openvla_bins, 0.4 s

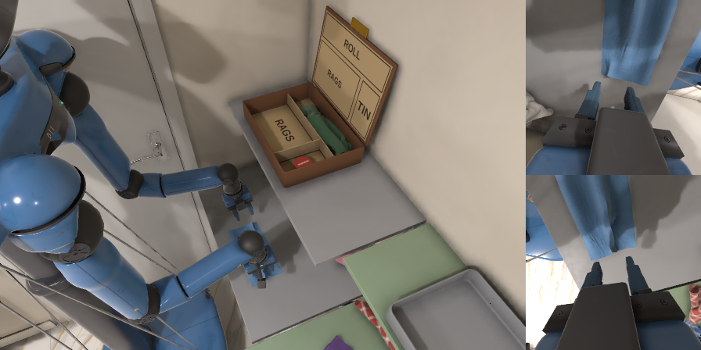R 2 316 1200, 16 55 82, 92 -38 8, 45. L -71 145 1356, 21 66 72, -91 40 -10, 45. Base. Camera 1196, -5 -65 -75

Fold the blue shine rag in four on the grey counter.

129 133 120 130 134 134 122 129 138 120 121 97 100 130 128 128 128
